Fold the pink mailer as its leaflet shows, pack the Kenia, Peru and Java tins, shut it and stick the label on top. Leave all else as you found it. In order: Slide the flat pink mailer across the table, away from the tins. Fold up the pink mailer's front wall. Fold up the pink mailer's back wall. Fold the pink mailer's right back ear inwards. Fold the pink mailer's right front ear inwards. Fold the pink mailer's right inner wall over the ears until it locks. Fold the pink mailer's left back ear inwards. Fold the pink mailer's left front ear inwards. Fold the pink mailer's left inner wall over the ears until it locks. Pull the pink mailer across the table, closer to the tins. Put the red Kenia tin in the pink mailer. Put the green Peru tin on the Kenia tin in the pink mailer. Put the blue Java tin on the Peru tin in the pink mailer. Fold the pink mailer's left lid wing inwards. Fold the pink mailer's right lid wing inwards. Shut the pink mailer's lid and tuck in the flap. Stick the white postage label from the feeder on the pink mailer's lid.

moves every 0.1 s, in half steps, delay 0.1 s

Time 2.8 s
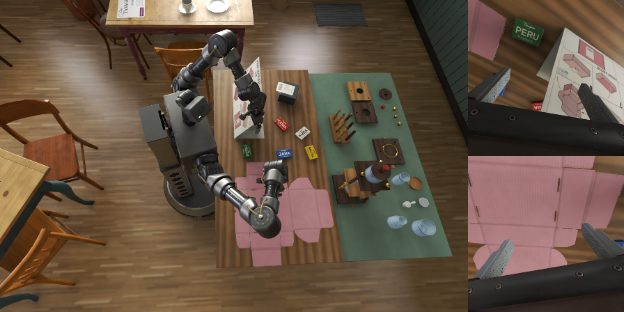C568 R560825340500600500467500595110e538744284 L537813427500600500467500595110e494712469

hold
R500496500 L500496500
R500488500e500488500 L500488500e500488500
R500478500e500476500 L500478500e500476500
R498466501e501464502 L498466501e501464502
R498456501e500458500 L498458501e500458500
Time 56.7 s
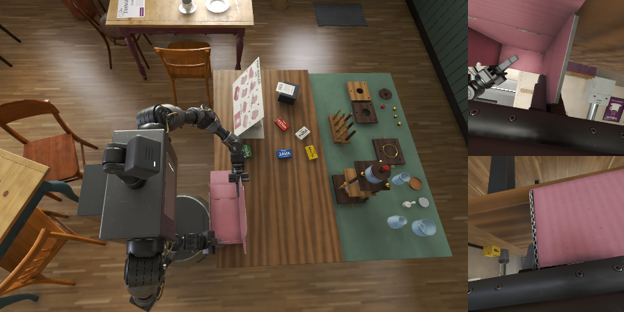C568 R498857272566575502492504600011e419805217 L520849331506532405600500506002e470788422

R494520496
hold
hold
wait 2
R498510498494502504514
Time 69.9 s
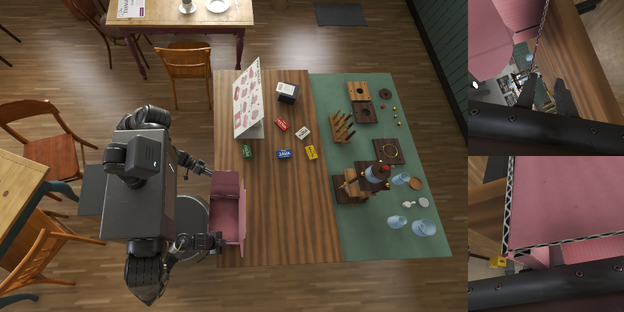C568 R506858271560580501498500600010e420807222 L487848361587533463496579561035e379789407

L551456445531522522500
L546464437529518522505
L539472424525516520500
L529480412521512519500
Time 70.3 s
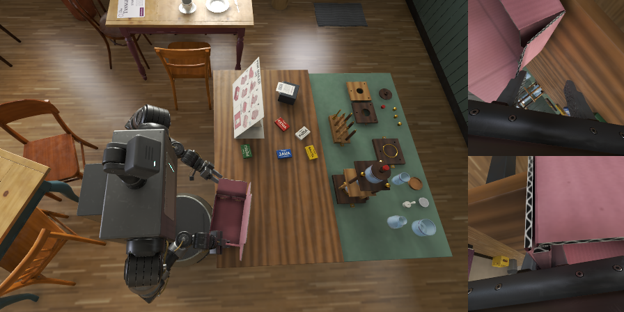C568 R506858271560580499500502600014e421807224 L496839351576552461496564577061e387792410

L520498407517510517500
L512518405515508515500
L509530426513506511500
L505540446515504511500
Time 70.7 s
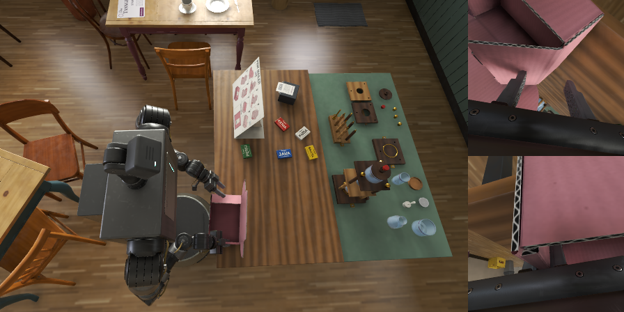C568 R505858272560580502497500600010e421807222 L499839334568564463496554584061e393801395

L504546472520502507500
L505546488526500504500
L504542498534500502500
L502536500538500502497
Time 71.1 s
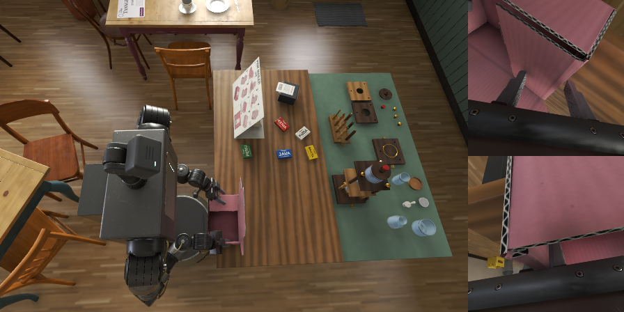C568 R505858272560580503496500600009e421807222 L500847329565571472495541591062e394804379

L500530504540498504500
L500524506540498504500e515498419
L498516504528498504500e522504465
Le523510509
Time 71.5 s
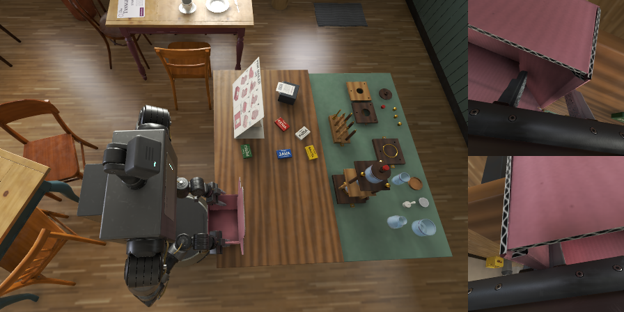C568 R505858272560580503495500600009e421807221 L499852329563577491494516599059e395804362

L502506504504500500487e524512528
L502510504516500501500e524508493
L502514506532500502500e525502453
L502512500528500502500e528502462
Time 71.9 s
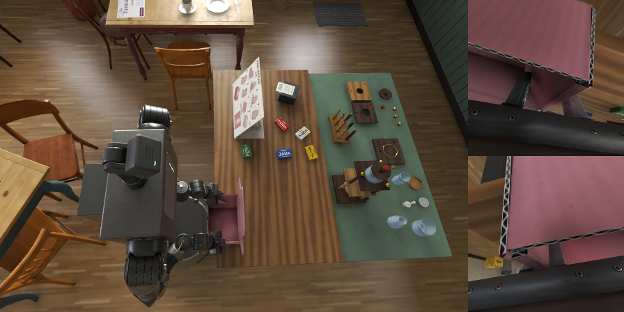C568 R505858272560580503495500600009e421806221 L499854330563578498494507600046e400805363

Le530508500
L502504504504498500497e531512524
L500510506514498501500e534510502
L502516508530500502491e532504470
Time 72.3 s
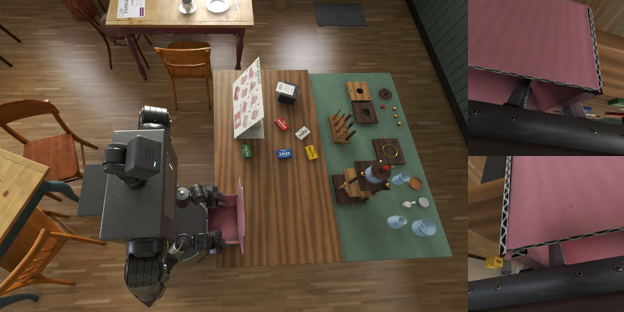C568 R505858272560580503495500600009e421806221 L499855330562578506494497600043e405806360

L502514506526500504500
L500508504510500503490
L500506506496500500490
L500506508492498500490
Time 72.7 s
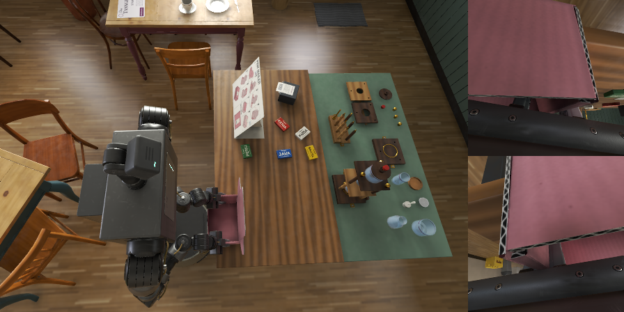C568 R505858272560580503495500600009e421806221 L499857331561578515494485599033e408807357

L501506512492498500490
L501506514492498500490
L501504514496498500490
L501506512500498500490
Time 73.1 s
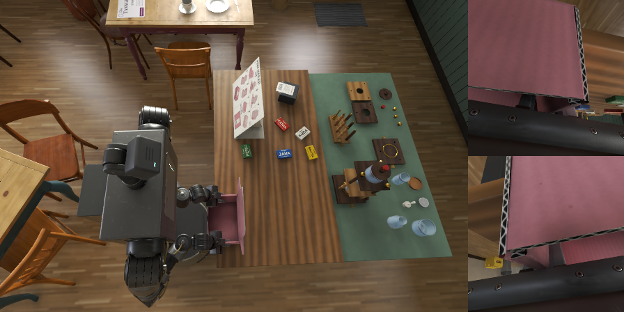C568 R505858272560580503495500600009e421807221 L499857332562578508495494600022e406807364

L502506508504498500490
L502506508506498500490
L502506506506498500491
L502506506506496500491
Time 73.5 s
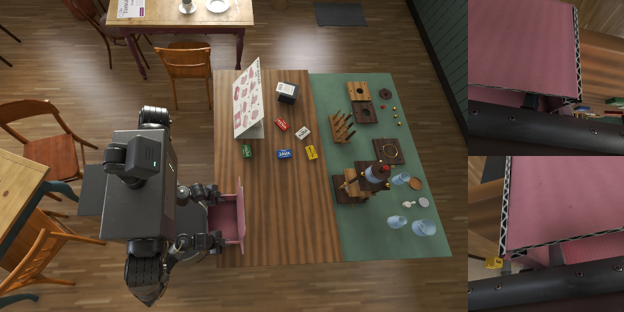C568 R505858272560580503495500600009e421807221 L499857332562578507495495600016e406807365

L502506504506496500492
L502506502506498500494
L502506502506498500494
L502506500506498500495
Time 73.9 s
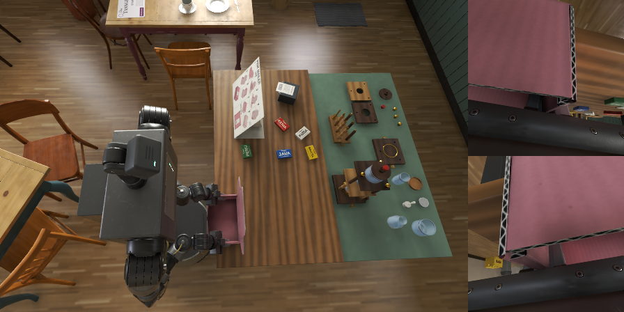C568 R505858272560580503495500600009e421806221 L499857333562578507495495600010e406807365

hold
L502512502
L502516502
L502522502
L502524502
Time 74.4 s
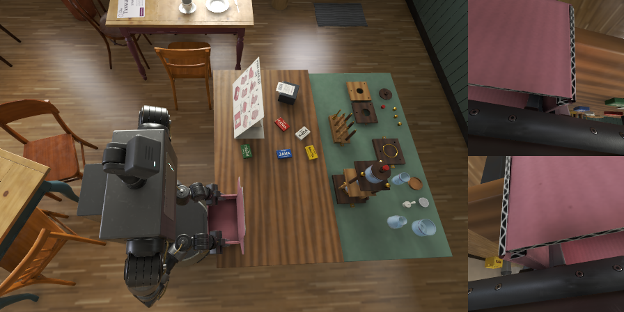C568 R505858272560580503495500600009e421806221 L499857333562578506495496600010e406807365

L502524502
hold
L502522502
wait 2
L502514502508496502514
L500508502
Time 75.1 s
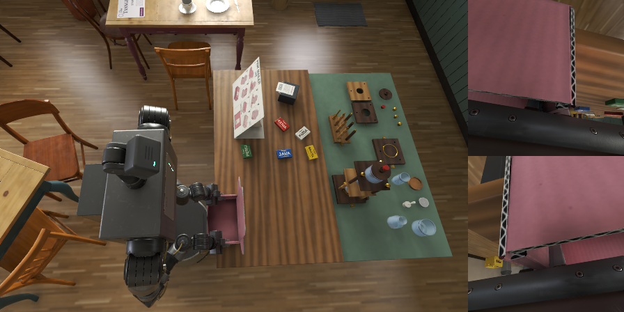C568 R505858272560580503495500600009e421806221 L499857333562578506495496600010e406808366

L500506502
L502504500
L510500501506498498500
L518500501
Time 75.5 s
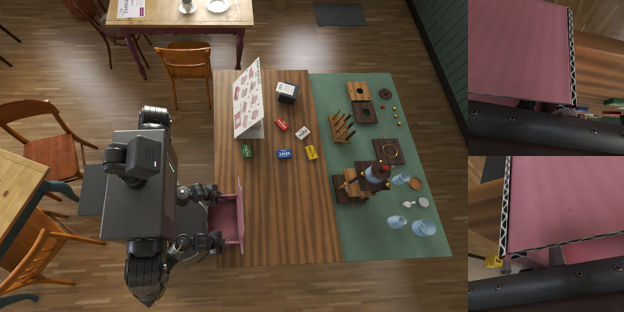C568 R505858272561579503495500600009e420806221 L499858333561579509494493600024e406808364

L518512501504498498500
L510526503
L506532502
L506536502
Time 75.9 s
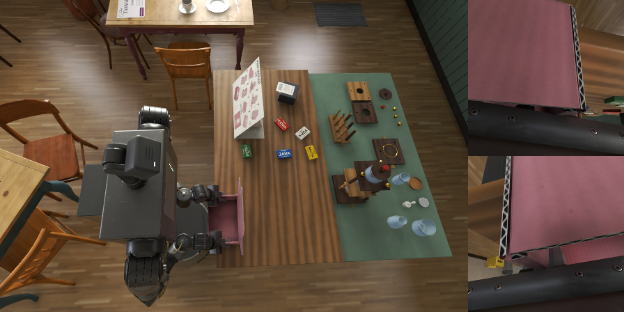C568 R505858272560580503496500600009e421806221 L500858333561579511494491599024e408808362

L508536502
R506502500500500500500 L506502500500500500500
hold
hold
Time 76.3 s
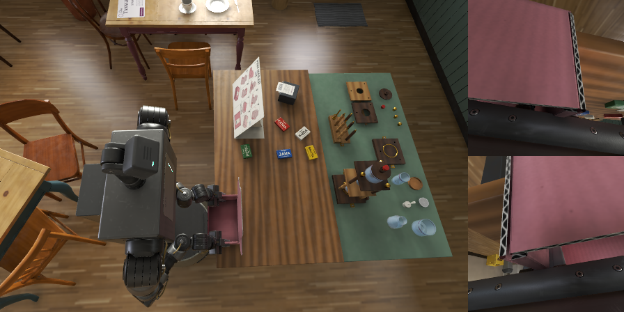C568 R505858272562579503496500600009e420806221 L499859333556582509495492600024e409808361

hold
hold
L502504502500500496500
R500504500500498502500
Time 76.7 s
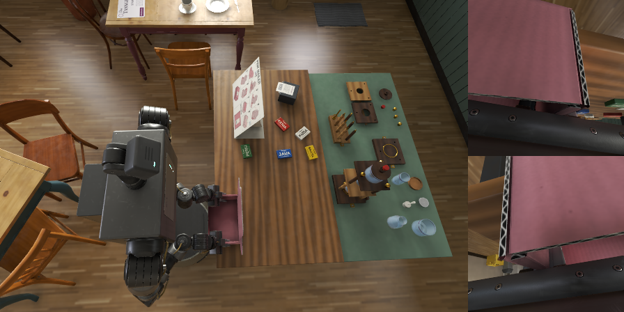C568 R506858272562578503496500600009e420807221 L500859333558581510494491599024e409808361

R498504502
hold
hold
R498504502500498500500 L502502502491500491476
